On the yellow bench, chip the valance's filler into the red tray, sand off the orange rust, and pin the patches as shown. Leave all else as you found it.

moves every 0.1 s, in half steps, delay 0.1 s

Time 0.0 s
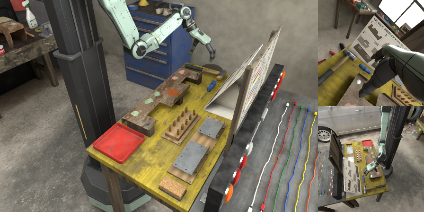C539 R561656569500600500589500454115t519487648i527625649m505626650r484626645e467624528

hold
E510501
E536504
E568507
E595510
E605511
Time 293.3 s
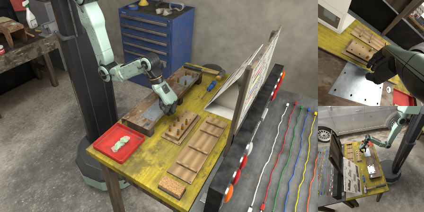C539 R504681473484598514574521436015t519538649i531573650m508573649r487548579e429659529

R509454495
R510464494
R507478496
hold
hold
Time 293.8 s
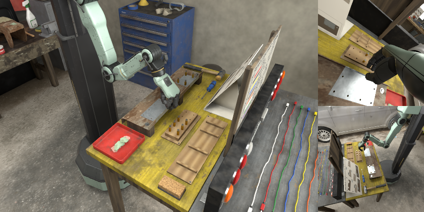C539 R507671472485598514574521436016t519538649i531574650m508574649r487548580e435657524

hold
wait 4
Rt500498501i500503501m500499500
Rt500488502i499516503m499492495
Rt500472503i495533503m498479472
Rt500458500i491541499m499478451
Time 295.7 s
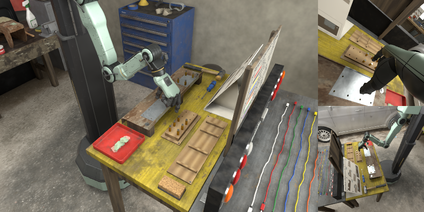C539 R507671472484598514574521436068t520497649i520615650m508553589r487548580e435657524

Rt500511500i500490500
Rt500506500i500494500
Rt500506500i500494500
Rt500502500
Rt500511500i500489500m500500498r500501498
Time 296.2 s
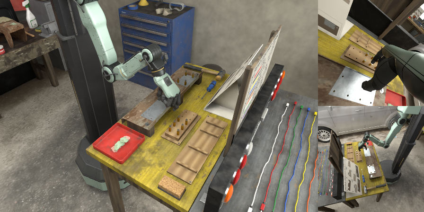C539 R507671472484598514574521436049t520509649i520603650m508553589r487548580e435657524

Rt500501500i500498500m500500501r500501500
Rt500501500i500501500m500500501r500500501
Rt500497500m500500501
hold
hold
R508500498497498495500t500504500i500496500
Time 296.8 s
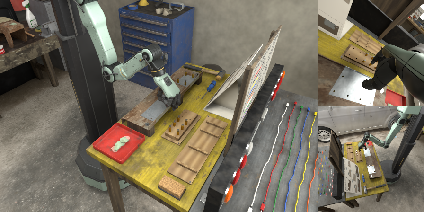C539 R507671472484598514574521436045t520512649i520600650m508553590r487548580e435657524

R518500494492494491500t500506500i500494500m500500499r500500499
R527500491487492485500t500502500i500499500m501500500
R538502490484490479500t500503500i500498500m500500501
R540504489482488476500t500505500i500495500m500500501
R535512489482488476500t500509500i500491500r500500501
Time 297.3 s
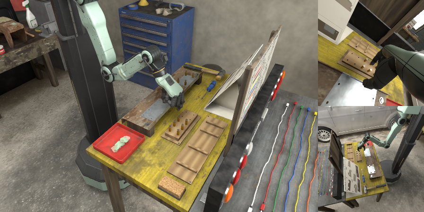C539 R513671470495600505580507440039t519516649i520597650m508553590r487548579e432658527

R526536492487492482500t500510500i500489500
R518556494t500510500i500489500
R510554497498500497500t500510500i501489500
R503538498t500510500i501490500
R500520500t500503500i500495500
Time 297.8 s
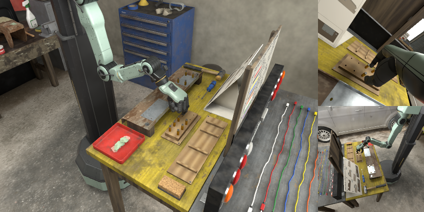C539 R520681467507600496583492445018t519530649i520582650m508552590r487548580e427659532

Rt500504500i500496500
Rt500503499i500497499m500500499r500500499
Rt501510497i502490497m500500497r500500497
Rt500502500i500498500m500500499r500500499
Ri500502501r500500501
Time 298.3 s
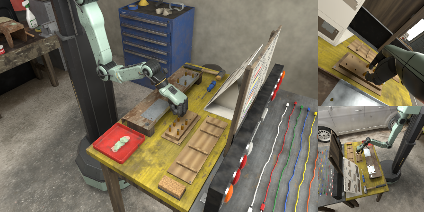C539 R520684467507600495583491445005t520538648i521572649m508553589r487548579e425660532

Rt500505499i500497499m500500499r500500499
Rt500500501i500501501m500500501r500500501
Rt500505499i500496499m499500500r500500499
Rt501510497i502491497m500500497r500501497
Rt500498501i500502501m500500501r500500501
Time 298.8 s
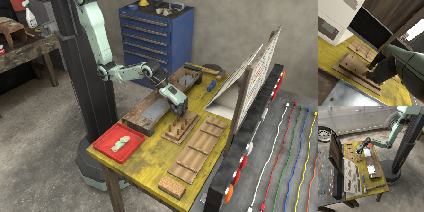C539 R520684467507600495583491445001t520541648i521571650m508552589r487548579e425660532

hold
Rt499492502
R500502500i499503500
R499510498501500502500t500497500i499502500
R499518498502500503500t500498500
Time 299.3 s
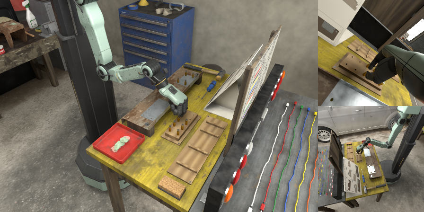C539 R520684467507600495583491445004t519539649i521573650m508552590r487548580e425660532

R502522499
R500520500
R498512501
R500504500
hold
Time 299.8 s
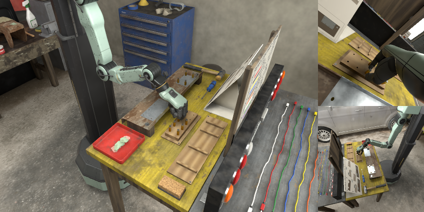C539 R520689467506600496583493445006t519538649i521574650m508553590r487548580e425660533

hold
Rt500502500i500498500
Rt500506500i501494500
hold
Rt500505500i501494500
Rt500501500i500498500
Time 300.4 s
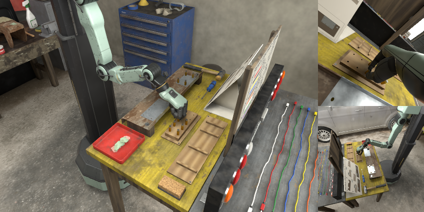C539 R520689467506600496583493445000t519542649i522570651m508553590r487548580e425660533

Rt501508498i501491497m500500498r500500499
Rt502515495i503484494m500499496r500500496
Rt503521492i504480491
Rt502520492i503481492m500500496r500500496
Rt502521492i503480492m500500496r500500497
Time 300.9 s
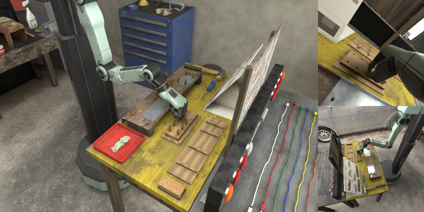C539 R520689467506600496583493445000t520544648i523567650m508552586r487548576e425660533

Rt502520493m500500496r500500497
Rm500500496r500500497
Rm500500496r500501497
R500498500
R500484500t503519493m500500497r500501497
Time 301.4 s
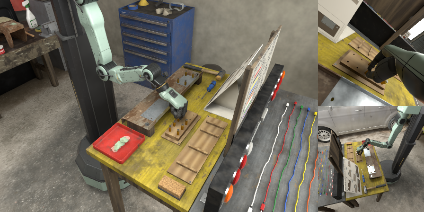C539 R520689467506600496583493445000t519545648i523568650m508552580r487549571e425660533

R500464500
R500442500t504519493m500501498r500501498
R499424503
R494416513m500502498r500502499
R485418530
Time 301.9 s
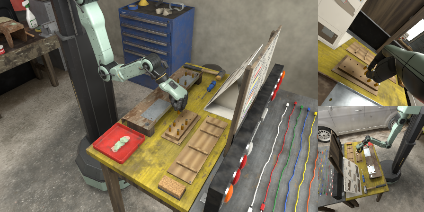C539 R520674468506600496583493445000t519545648i523567650m508553577r487550568e428659530

R470446556
R458480579
R453496591
R454506589
R467528563
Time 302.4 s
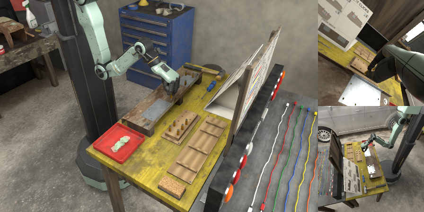C539 R510665487506600495583492445000t519545648i523567650m508554575r487552568e422660537

R481548536
R492548514t505519493
R498538504
R500520500
hold
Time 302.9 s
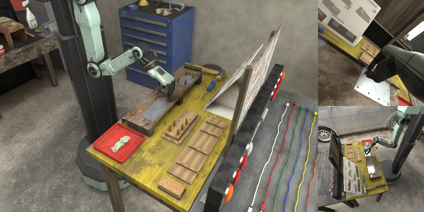C539 R507675494506600496583493445000t520545648i523567650m508554575r487552568e409661544

hold
R500502500503500501500t504513496i501487495r500500499
R501502497504500502500t504508498i500491497
R502502496
R502506499
R500510500t501510497
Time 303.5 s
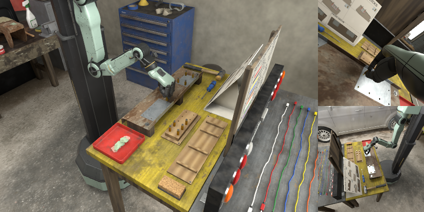C539 R507676493505600498583495445000t522543649i522568650m508554575r487552567e410661544

R500512500
R500508500t500511497i501490497
hold
Rt501513496i502487496
Rt502514495i503485494
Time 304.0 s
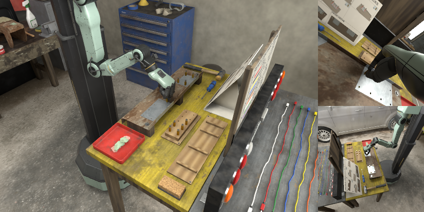C539 R507677493505600498583495445000t521544649i522568651m508554575r487552567e409661544

R498504501t502517494i503482493
R498510501t502519493i504480492
R500518500t502520493
R500522500i503480492
R498520501
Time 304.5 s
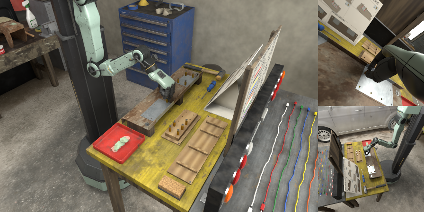C539 R507679493505600498583494445000t521545648i524567650m508554575r487552567e409661545

R498522501
R500522500
hold
hold
R500514500t502510497i502490497
R500508500t500499500i500499500
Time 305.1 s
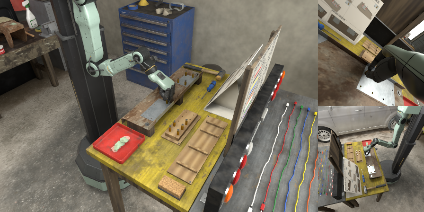C539 R507680493506600497583494445000t520545648i522567650m508554575r487552567e408661545

R500504500i500501500
R500502500501500502500t500499500
R500500500i500501500
R500498500t500499500
R498484501t500495500i499505500m500500501r500500501
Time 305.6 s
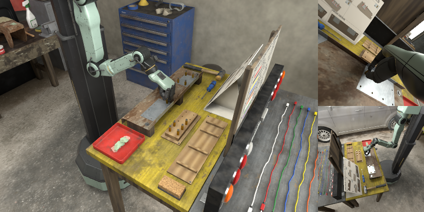C539 R507680493505600498583495445000t520543649i522569650m508554575r487552567e409661545

R501468497t500493500i499507499m500500502r500498506
R512460481t500495500i499507499m500498508
R526464462t500498500i500503500m500498510r500499506
R542478441500500500500m500499505r500499506
R553494428t500501500m500500507r500499507
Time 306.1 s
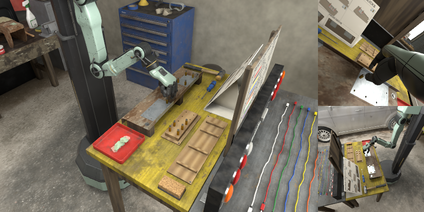C539 R510672489505600498583495445009t520536649i521577650m508552583r487550573e416661541

R556500421497500499500t500503500i500499500r500499505
R555500422t500507499i500495499m500500502r500500501
R554504425t499500500i500499500m500500501r500500501
R551512429496500498500t500498500
R534538451
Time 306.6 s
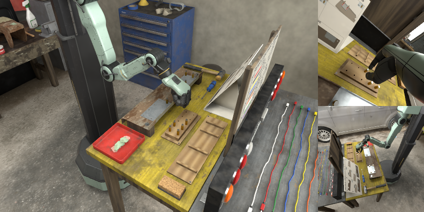C539 R525672468504600497583495445002t520541648i521573650m508552588r487549579e434657527

R516562475
R506562494
R501548502
R499536503
R498528501
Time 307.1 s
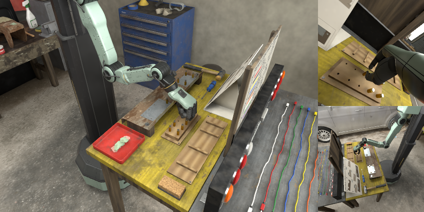C539 R530685461505600496583494445006t520538648i521575650m508552589r487549580e435657525

R498516501
hold
hold
R500500500t500501500i500498500
Rt500504500i500495500
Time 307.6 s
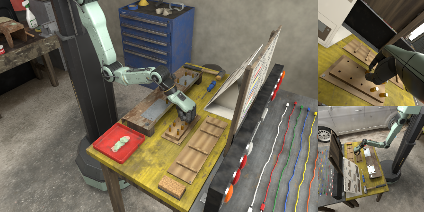C539 R530689461505600496583493445006t520538648i521575650m508552589r487549580e434657526

hold
Rt500504500i501495500
Rt500504500i501495500
hold
Rt500503499i500496498r500500499
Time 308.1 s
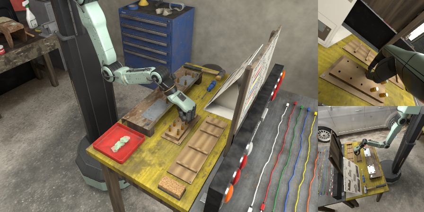C539 R530689461505600496583493445000t520542649i522569651m508552589r487549580e433657526

Rt501510497i502489496m500500497r500500497
Rt502517494i503482493m500500496r500500496
Rt502519493i503481493
Rt502520493i503481493m500500496r500500497
Rm500500496r500500497
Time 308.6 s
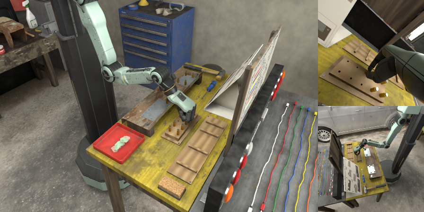C539 R530689461505600496583493445000t520544648i522567650m508552585r487549576e434657526

Rm500500496r500500497
Ri503481492m500500496r500500497
Rt502518493m500500496r500501497
R500498500
R500482500m500501497r500501497
